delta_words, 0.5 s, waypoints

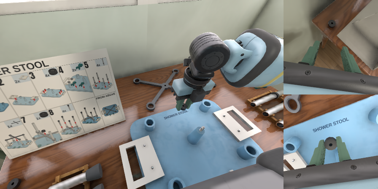R 154 334 247, 1 100 0, 97 -1 23, 26. L -595 342 227, 36 78 51, 82 -1 -58, 51. Base. Camera 444, 0 74 67, 100 0 0

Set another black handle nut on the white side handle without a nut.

R right 0 close 26 L right 41 down 28 away 75 tipaway 1 ccw 4 tipright 1 B500500500
